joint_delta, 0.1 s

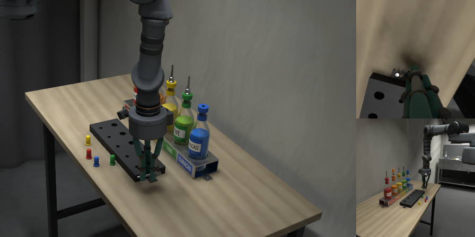R joints 20 15 78 105 6 -7 -10, 476 -241 48, 4 -4 -100, -46 -89 1, 15. Torso joints 933. Camera -137 -1221 883, 51 71 -49, 84 -54 9

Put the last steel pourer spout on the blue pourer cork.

R505504460544485421427492
